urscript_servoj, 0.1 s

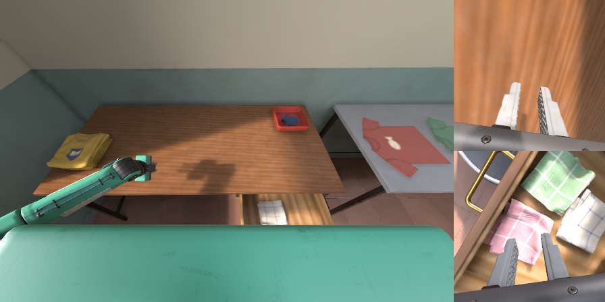R joints 54 91 -131 139 11 -36 -53, 154 -338 846, 11 23 -97, 69 68 24, 28. L joints 10 62 -40 116 27 -57 -38, 506 366 865, 53 0 -85, 85 0 53, 22. Torso joints 757. Base. Head 0 54. Camera 125 0 1538, 58 0 -81, 0 -100 0
servoj([0.9483, 1.5829, -2.2938, 2.4277, 0.1971, -0.6213, -0.9201]) # right
rq_move(189) # right
servoj([0.1669, 1.0886, -0.7034, 2.0300, 0.4726, -0.9922, -0.6640]) # left
rq_move(204) # left
set_torso([0.757])
set_base([0.000, 0.000, 0.0000])
set_head([0.0005, 0.9485])

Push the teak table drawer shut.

servoj([0.8365, 1.5225, -2.3010, 2.4318, -0.0705, -0.7007, -0.5613]) # right
set_base([0.000, 0.000, 0.0003])
